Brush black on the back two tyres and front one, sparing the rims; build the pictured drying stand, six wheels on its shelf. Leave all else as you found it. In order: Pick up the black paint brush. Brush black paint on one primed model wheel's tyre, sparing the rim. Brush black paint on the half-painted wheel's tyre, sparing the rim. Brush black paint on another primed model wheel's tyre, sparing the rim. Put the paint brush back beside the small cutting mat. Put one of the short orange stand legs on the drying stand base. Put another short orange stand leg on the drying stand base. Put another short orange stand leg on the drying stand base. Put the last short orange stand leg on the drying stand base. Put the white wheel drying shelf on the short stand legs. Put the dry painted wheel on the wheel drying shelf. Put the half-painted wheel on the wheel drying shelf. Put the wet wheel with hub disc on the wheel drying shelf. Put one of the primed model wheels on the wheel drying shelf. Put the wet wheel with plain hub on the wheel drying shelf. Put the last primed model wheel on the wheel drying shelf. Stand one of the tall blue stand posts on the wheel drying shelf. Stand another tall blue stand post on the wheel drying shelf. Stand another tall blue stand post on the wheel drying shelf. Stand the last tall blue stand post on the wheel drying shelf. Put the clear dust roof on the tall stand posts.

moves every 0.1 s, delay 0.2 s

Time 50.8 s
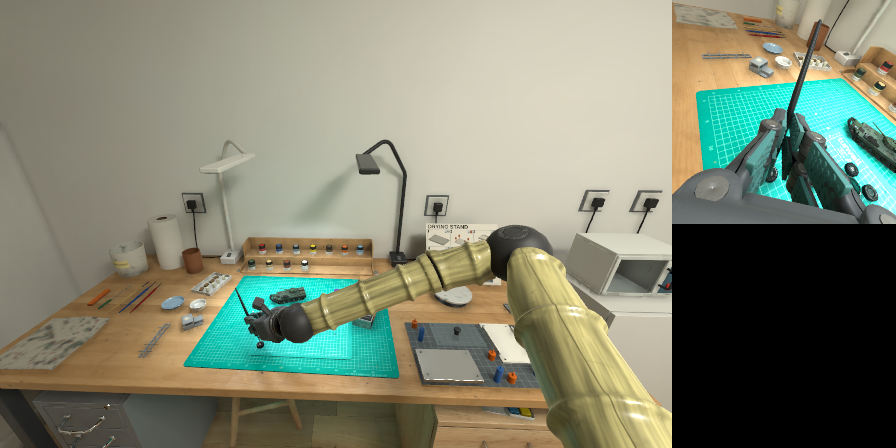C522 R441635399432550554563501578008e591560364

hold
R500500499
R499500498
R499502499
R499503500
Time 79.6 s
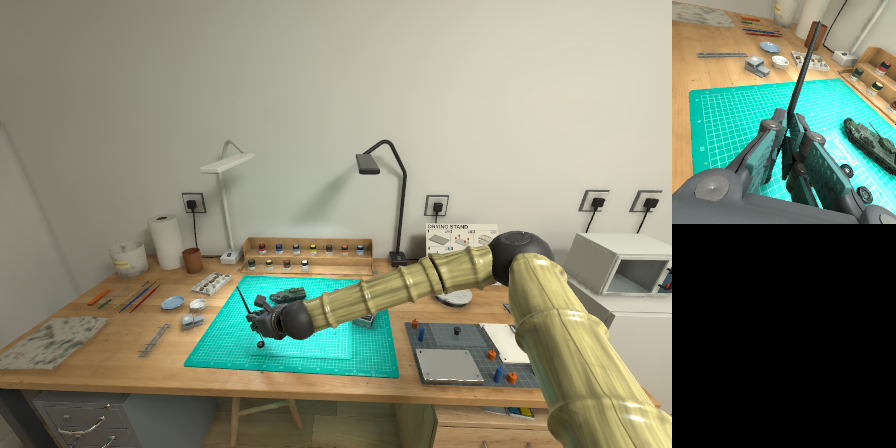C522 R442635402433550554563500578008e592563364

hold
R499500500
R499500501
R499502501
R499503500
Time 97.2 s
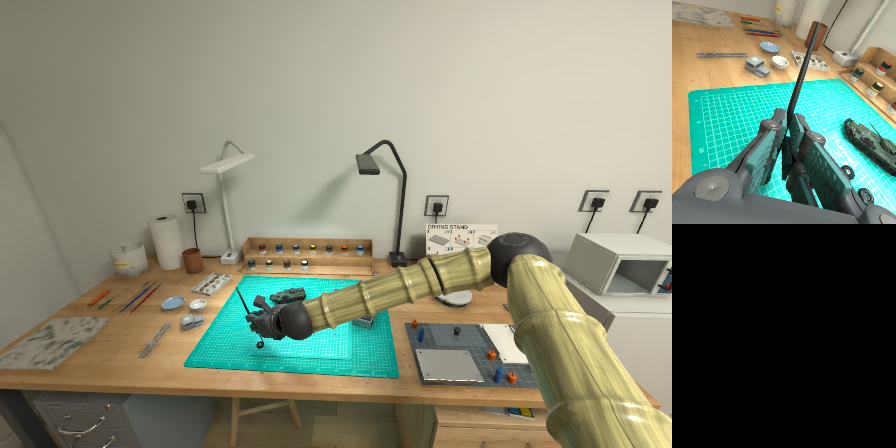C522 R441635402433550554563500578008e592564364

hold
R499500500
R499500501
R499502501
R500503500
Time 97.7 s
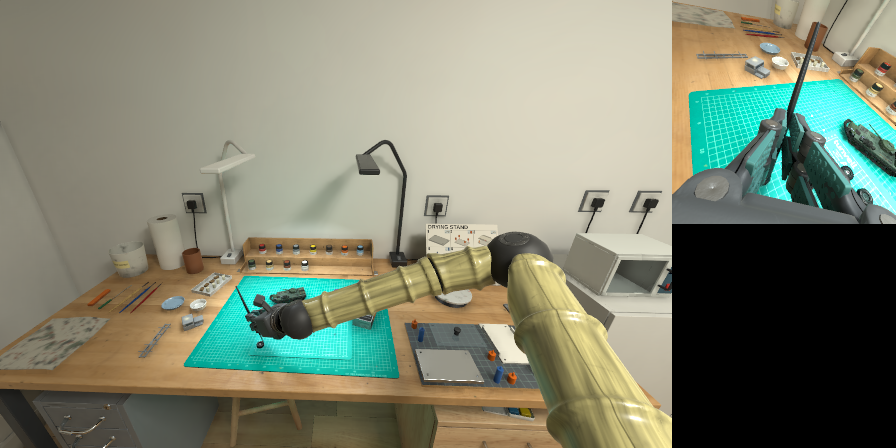C522 R441635402433550554563500578008e592564365

R500500500
R500497500
R500497500
hold
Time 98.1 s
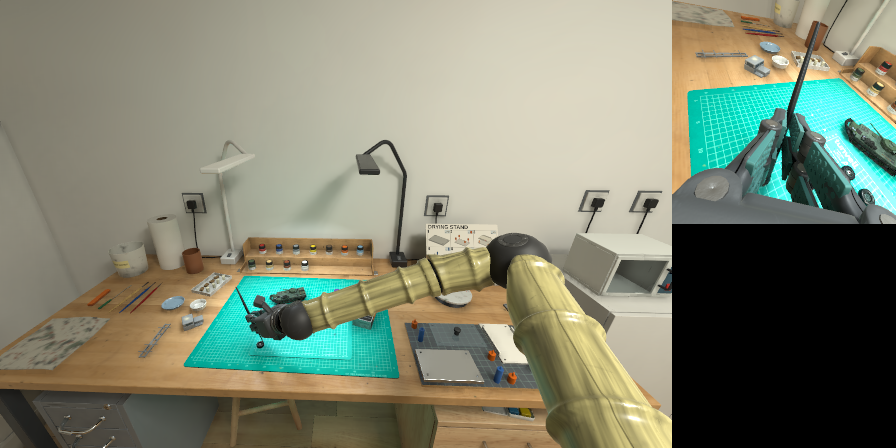C522 R441635402433550554563500578008e592564365

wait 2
R499499500
R499500501
R499502501
R500504500
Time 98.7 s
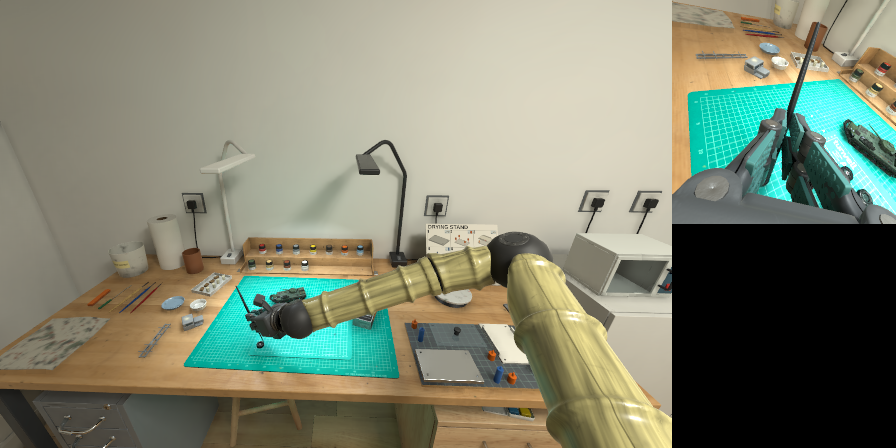C522 R441635403433550554563500578008e592564365

R500500500
R500496500
hold
hold
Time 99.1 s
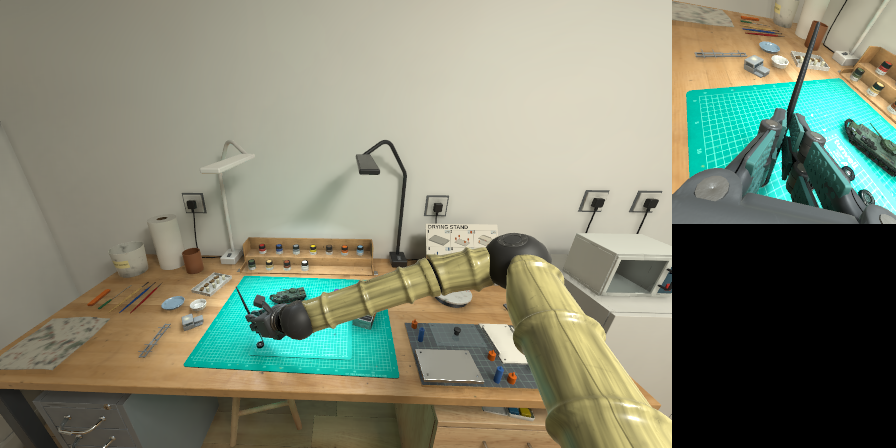C522 R441635403433550554563500578008e592564365

hold
R507493509
R515487519
R523484530
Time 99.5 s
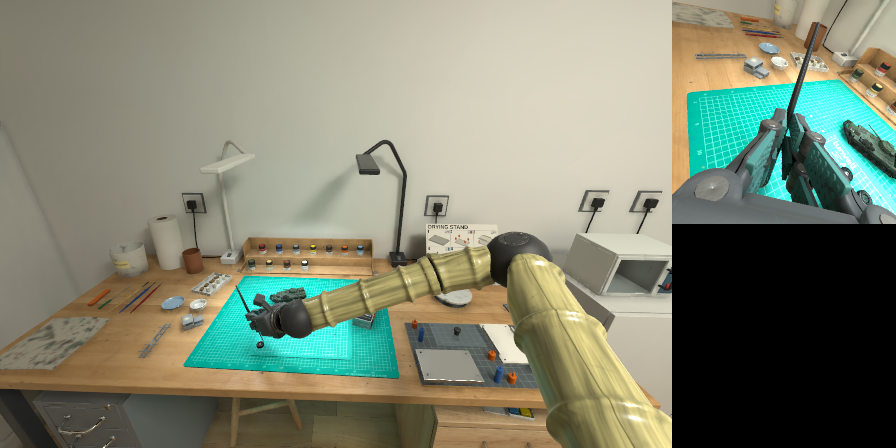C522 R441635403433550554563500578008e592564364

R527485537e516477490
R524489532
R518493523
R509497512
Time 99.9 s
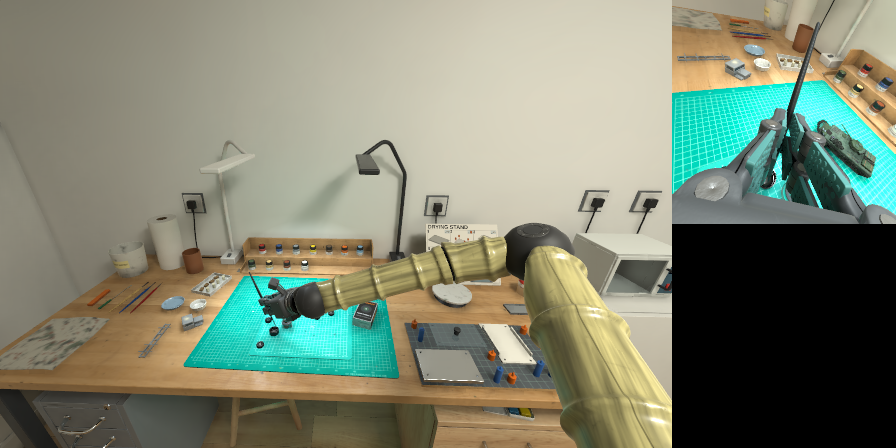C522 R450629415432550554563500578008e598556361

hold
hold
hold
R500506500
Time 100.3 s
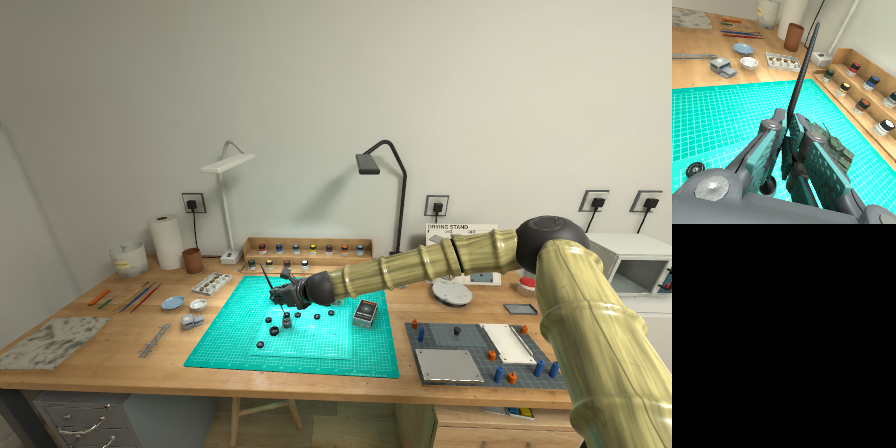C522 R455627421432550554562500578008e601553359

R501513500
R502514499
R503511498
R504509497
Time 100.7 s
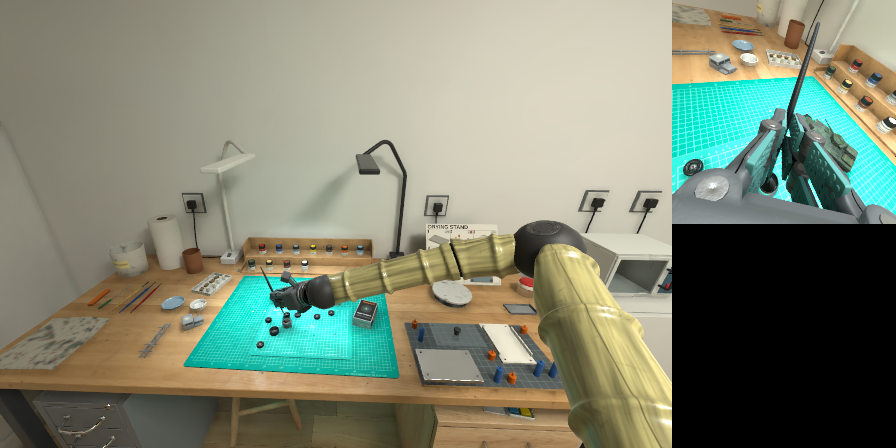C522 R455631421433550554562500578008e601556360

R503508496
R502505498
R500502499
hold
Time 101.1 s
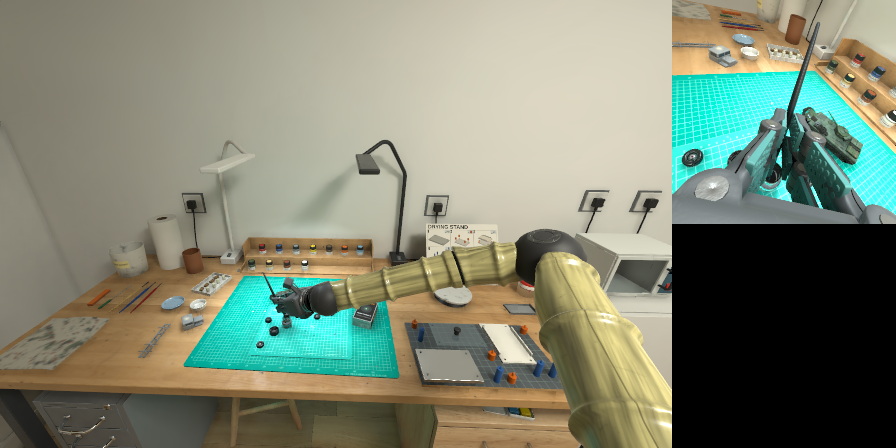C522 R457634420433550554563500578008e603560360

R499498500
R497492502
R494485504
R493479501
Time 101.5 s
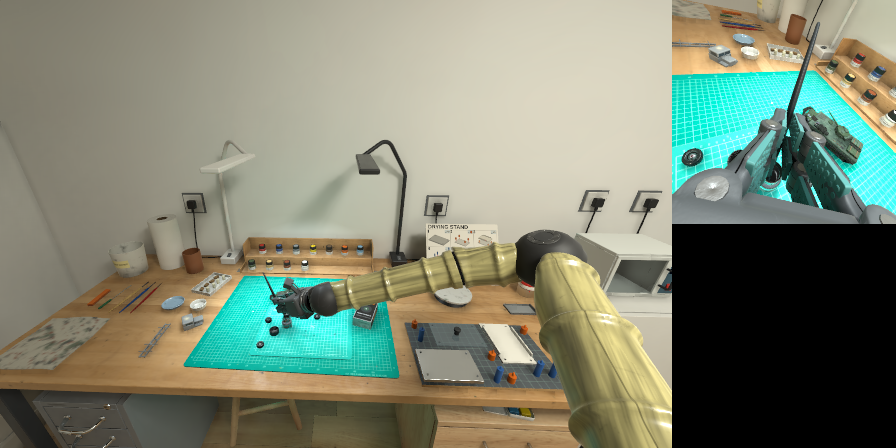C522 R457634421433550554563500578008e603561360

R493478496e495476497
R487491483
R478506470
R473515464
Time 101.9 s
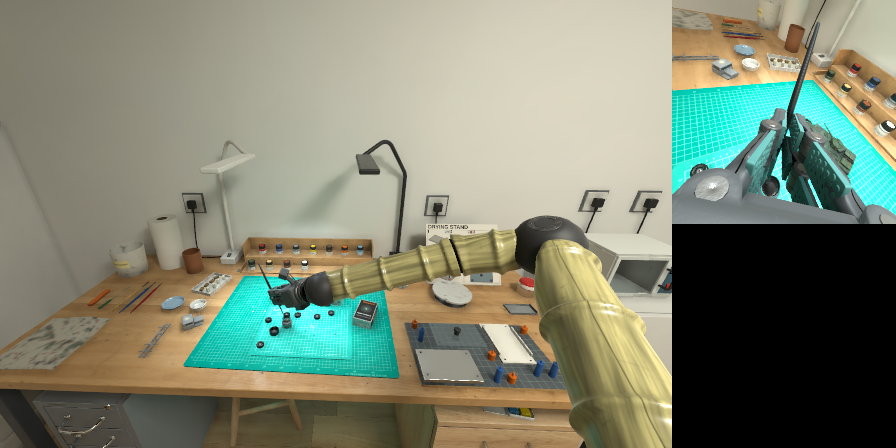C522 R454626420432550554562500578008e600553360

R475514466
R482513475
R489512484
R495508493
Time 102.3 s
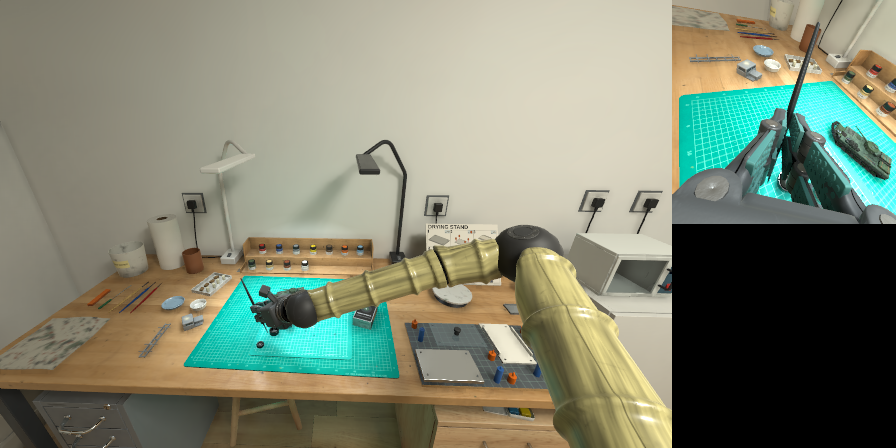C522 R443631405433550554563500578008e594559363

R498502498
hold
hold
R500501500
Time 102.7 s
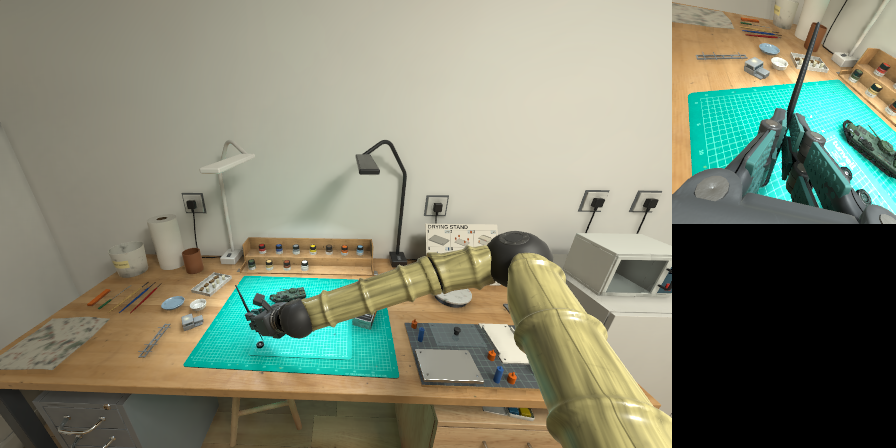C522 R441634402433550554563500578008e592563365

R500502500
R500503499
R500504499
R500501500
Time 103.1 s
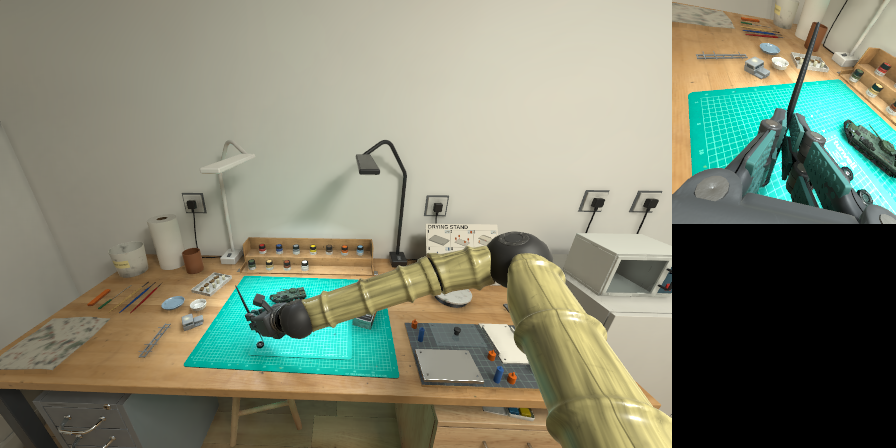C522 R441635402433550554563500578008e592564365

R500497500
R499496500
hold
R500500500
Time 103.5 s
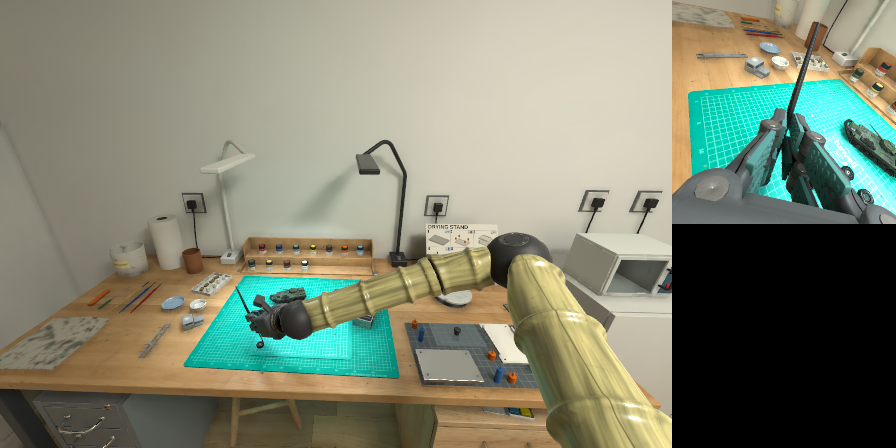C522 R441635402433550554563500578008e592564365

hold
hold
R500500499
R500500498
R501502498
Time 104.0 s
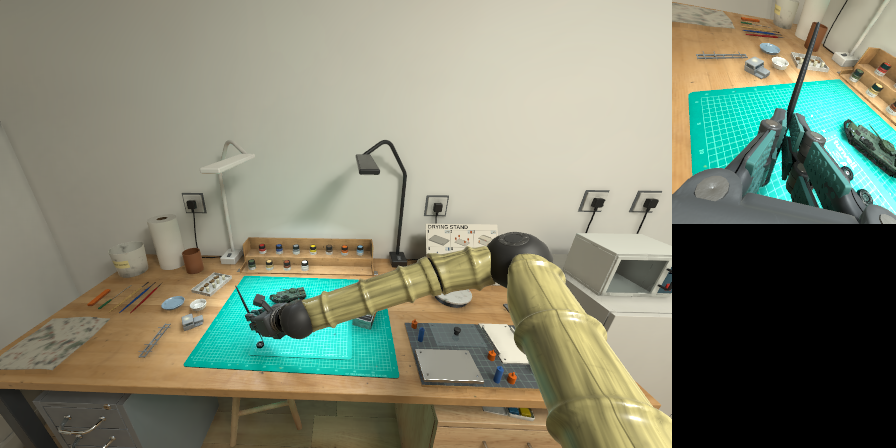C522 R441635402433550554563500578008e592564365

R500503499
R500500500
R500497500
R500497500
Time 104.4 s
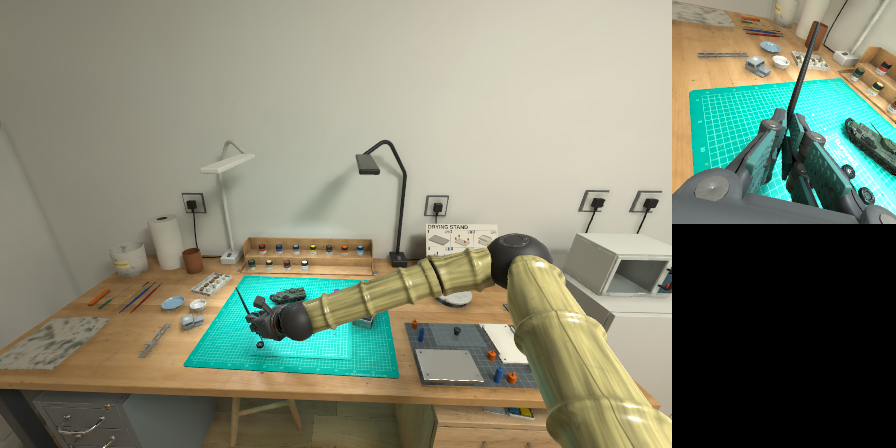C522 R441635402433550554563500578008e592565365

hold
hold
hold
R499499498
R499500498
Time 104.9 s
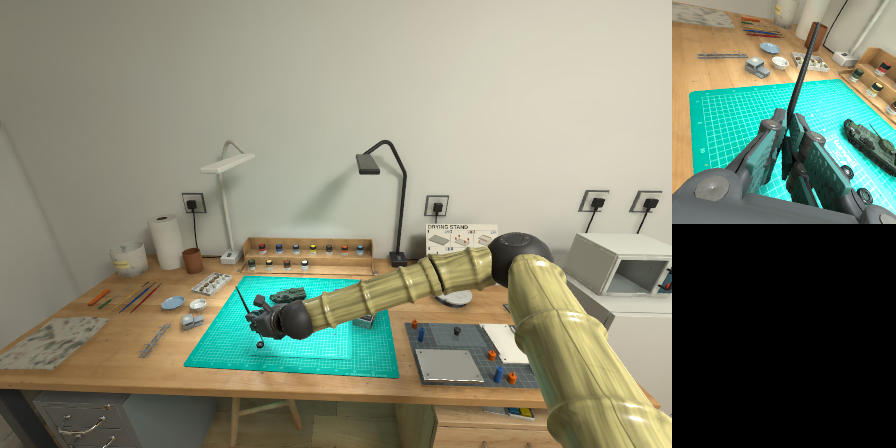C522 R441635402433550554563500578008e592564364

R499502499
R500503500
R500500500
R500497500
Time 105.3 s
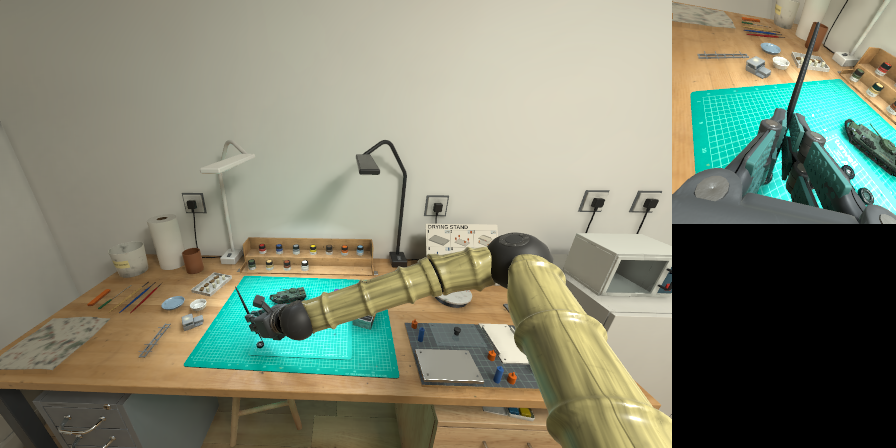C522 R441635402433550554563500578008e592564365

R500497499
hold
hold
hold
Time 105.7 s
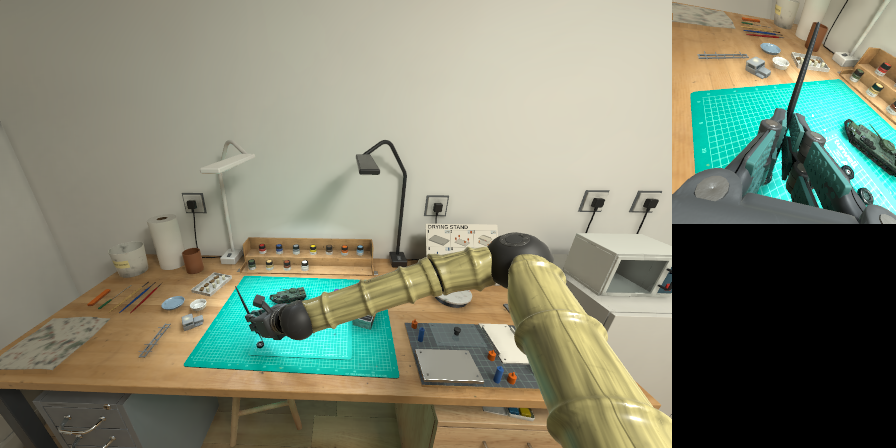C522 R441634402433550554563500578008e592564365

R499499503
R499498505
R499500503
hold
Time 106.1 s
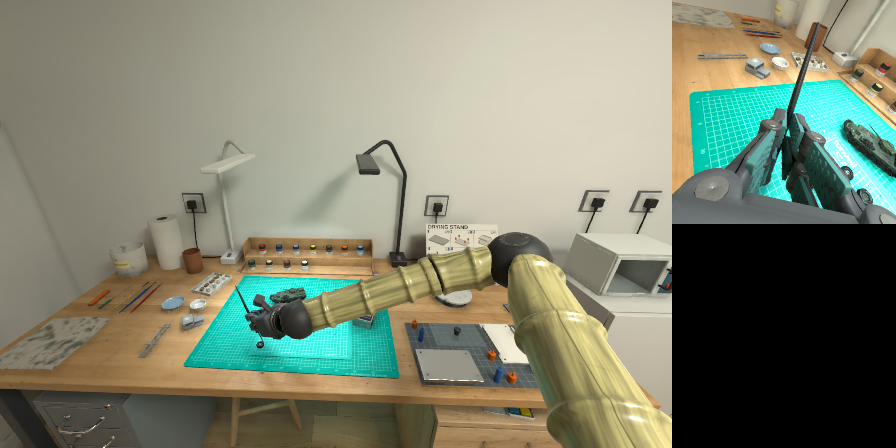C522 R441634402432550554563500578008e592564365

R500503500e499498500
R500504500e500498500
R499500500
R499497500
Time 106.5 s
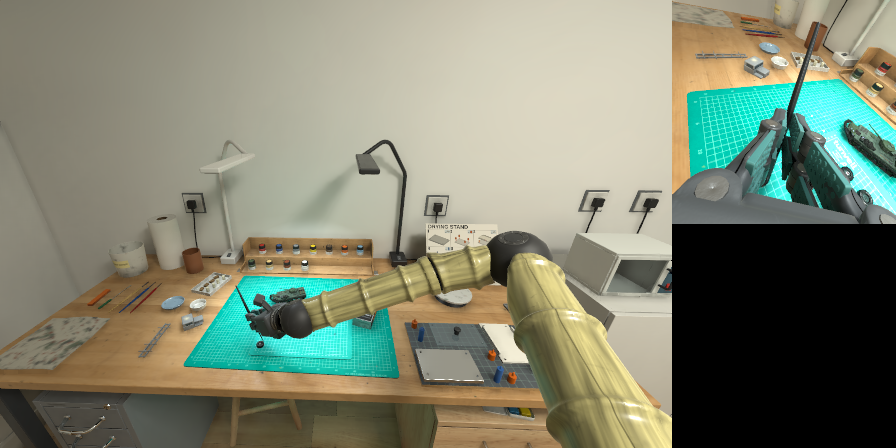C522 R441635403432550554563500578008e592563365

R500497499
R500499499
hold
hold
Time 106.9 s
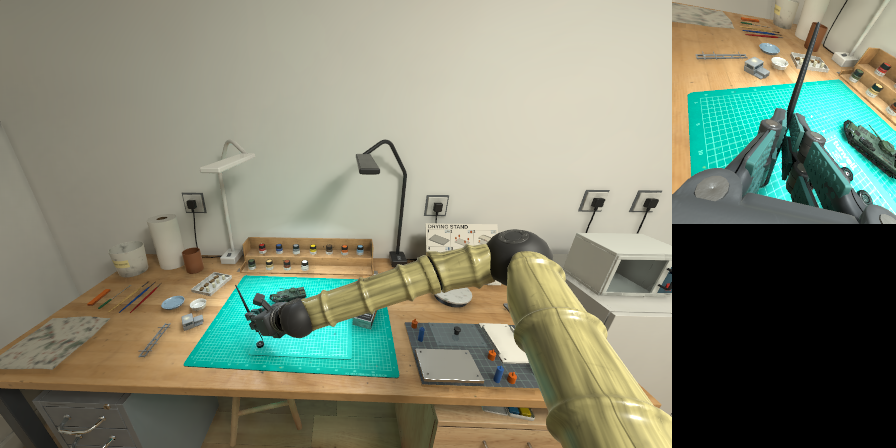C522 R441634403433550554563500578008e591562364

R499500500
R499500501
R500502501
R500503500
R500500500
R499497500
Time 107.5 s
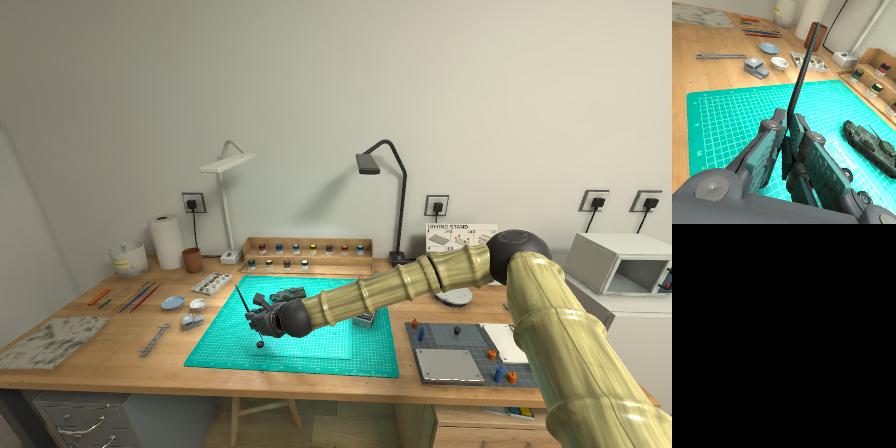C522 R441634403433550554563500578008e591563365

hold
R500499500
hold
hold
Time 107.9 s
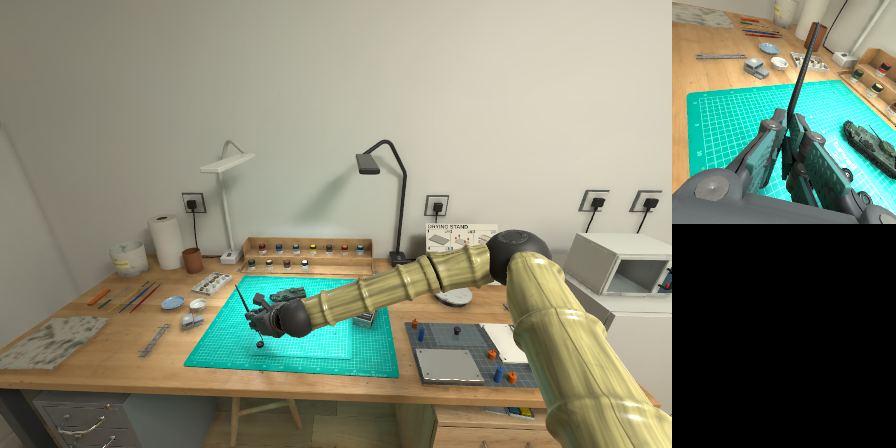C522 R441634403433550554563500578008e591563365

R500499497
R501500495
R501500496
R500501498
hold
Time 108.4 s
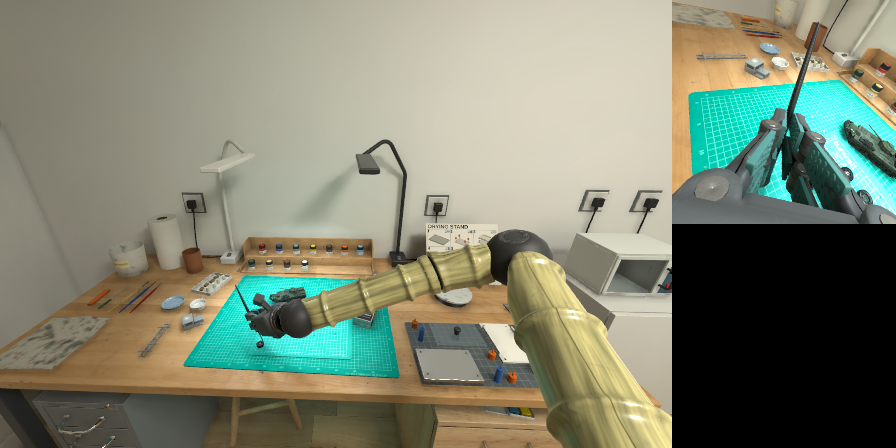C522 R441634402433550554563500578008e592563364

R499502500
hold
hold
hold
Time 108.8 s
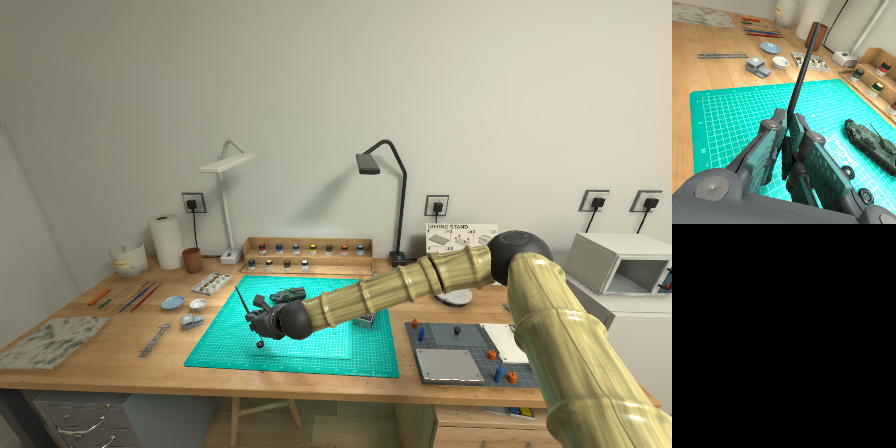C522 R441635402433550554563500578008e592563365

hold
R499500500
hold
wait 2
R500501500
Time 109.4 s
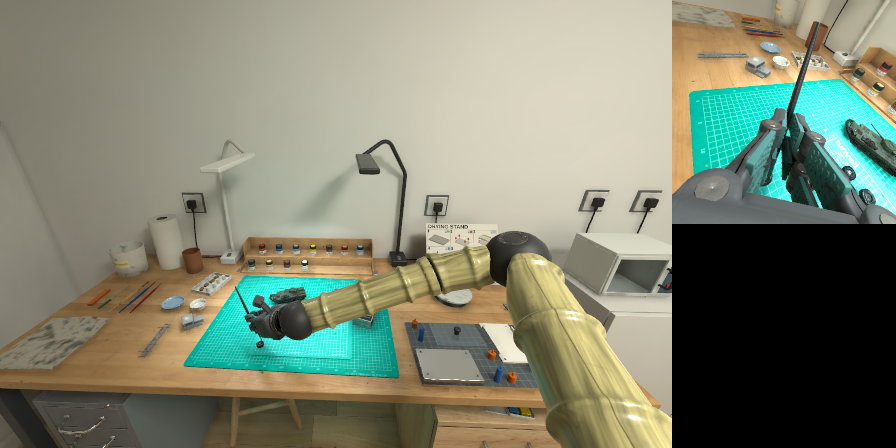C522 R441635402433550554563500578008e591563365

hold
hold
hold
R499498500
R499497500
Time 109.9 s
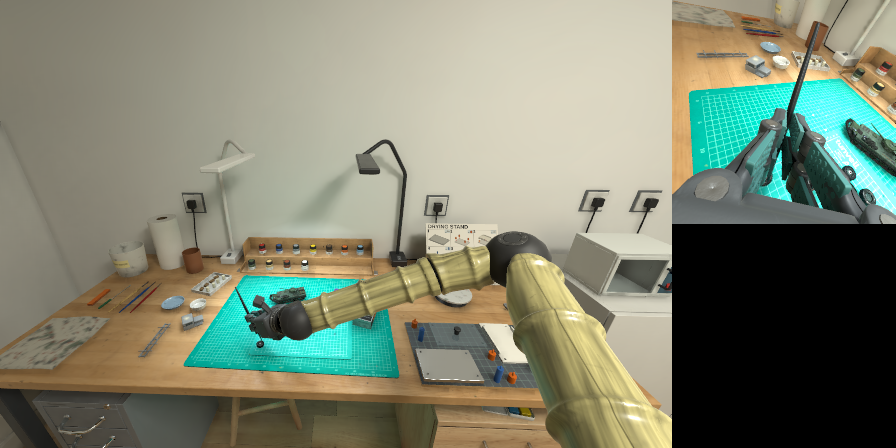C522 R441635402433550554563500578008e591564365

hold
R500499499
hold
hold
